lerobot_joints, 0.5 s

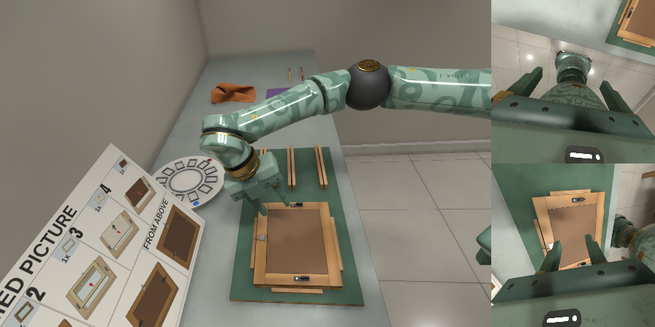R joints 105 24 -100 53 -122 134 62, 573 -234 105, -39 -3 -92, -91 -14 39, 45. L joints 147 26 -98 117 163 -102 118, 343 68 296, 0 0 -100, 0 -100 0, 110. Torso joints 252. Base. Camera 543 185 572, 14 -76 -63, -99 -9 -12
{"right_j1.pos": 104.6, "right_j2.pos": 23.7, "right_j3.pos": -100.2, "right_j4.pos": 53.1, "right_j5.pos": -122.5, "right_j6.pos": 134.0, "right_j7.pos": 61.6, "right_grip.pos": 41, "left_j1.pos": 146.5, "left_j2.pos": 26.3, "left_j3.pos": -97.6, "left_j4.pos": 117.5, "left_j5.pos": 163.3, "left_j6.pos": -101.5, "left_j7.pos": 117.7, "left_grip.pos": 100, "t1.pos": 251.6, "forward.pos": 0.0, "left.pos": 0.0, "turn_left.pos": 0.0}

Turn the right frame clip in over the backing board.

{"right_j1.pos": 104.1, "right_j2.pos": 38.3, "right_j3.pos": -96.9, "right_j4.pos": 79.1, "right_j5.pos": -124.5, "right_j6.pos": 121.4, "right_j7.pos": 44.1, "right_grip.pos": 38, "left_j1.pos": 146.7, "left_j2.pos": 26.3, "left_j3.pos": -97.6, "left_j4.pos": 117.5, "left_j5.pos": 163.5, "left_j6.pos": -101.6, "left_j7.pos": 117.8, "left_grip.pos": 100, "t1.pos": 250.8, "forward.pos": 0.0, "left.pos": -0.2, "turn_left.pos": 0.0}
